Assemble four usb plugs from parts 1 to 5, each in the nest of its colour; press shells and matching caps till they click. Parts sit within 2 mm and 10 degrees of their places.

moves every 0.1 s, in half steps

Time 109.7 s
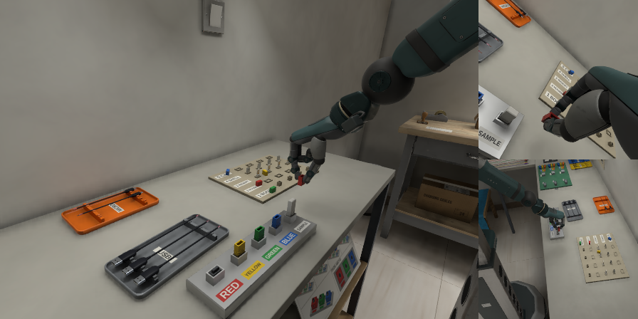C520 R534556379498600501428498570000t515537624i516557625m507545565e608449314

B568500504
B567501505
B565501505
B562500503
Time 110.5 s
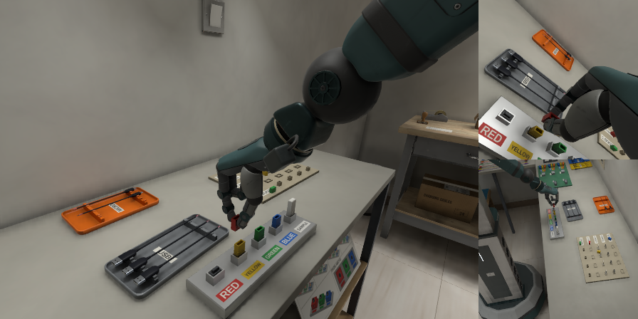C520 R501556338498600501427498568000t515537624i516557625m507545565e576449274

B522500502
B511500501
hold
hold
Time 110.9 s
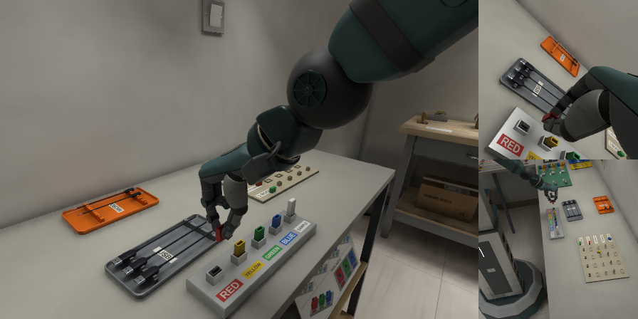C520 R497556333498600501427498568000t515537624i516557625m507545565e572449269

hold
hold
R495518494497502501500
R493534489493504502500
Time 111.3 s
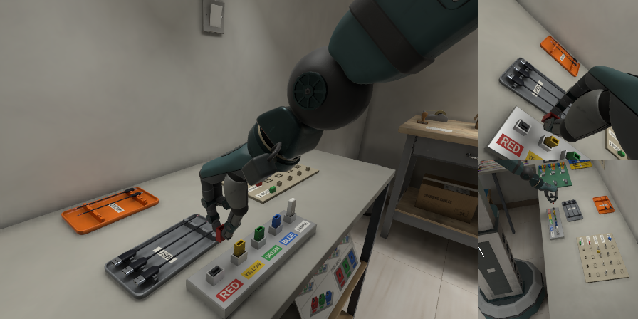C520 R497558332498600501427498568000t515537624i516557625m507545565e571449270

R490538486
R492534487t501506498i500496499m500500499
R496530492500498500500
R497524495
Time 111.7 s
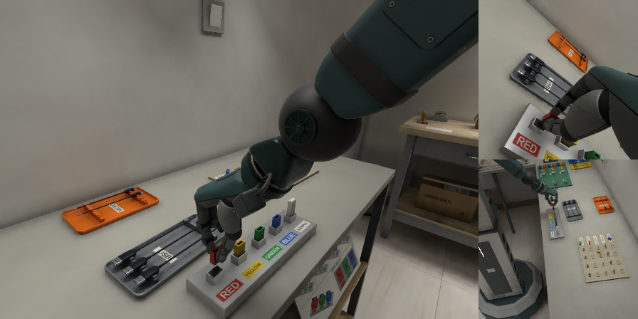C520 R495564330497600498428499569000t515538624i516558625m507545565e567450273

R499512497
Ri501494498
hold
hold
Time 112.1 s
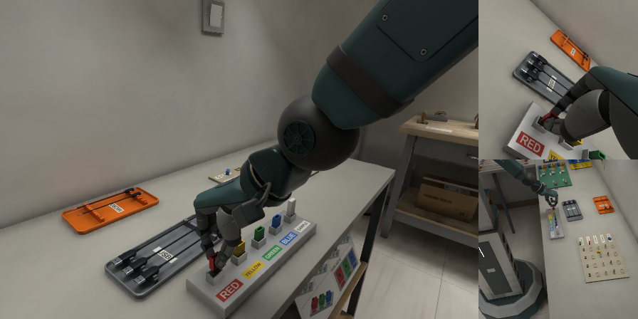C520 R495567330497600498427499569000t516538624i516558625m507545565e566451274

R499502497506496502500
R501502498511494506500
R501504498509496505500
R500508500
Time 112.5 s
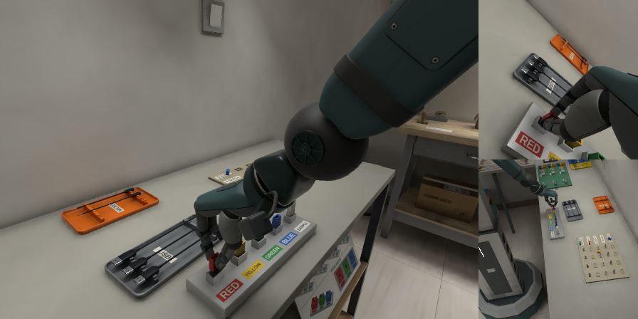C520 R495567330495600503425494566000t516538624i516558625m507545565e566451274

R498508499
R500506500
hold
R500502500
